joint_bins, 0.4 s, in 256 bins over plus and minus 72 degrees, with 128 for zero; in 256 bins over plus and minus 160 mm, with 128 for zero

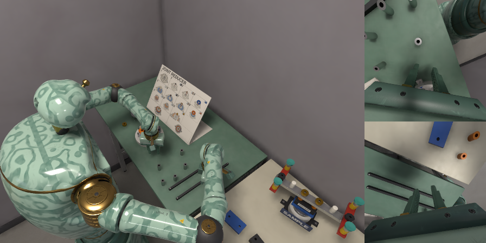R joints 91 56 -91 106 -127 104 72, 468 -282 115, 0 0 -100, -81 -59 0, 30. L joints 81 20 -89 110 111 -112 -5, 386 34 73, 0 1 -100, -75 66 1, 33. Torso joints 338. Base. Camera 81 -624 1002, 42 57 -71, 80 -60 0

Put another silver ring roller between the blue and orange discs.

128 128 128 128 128 128 128 69 131 109 126 117 130 128 131 76 128 128 128 128
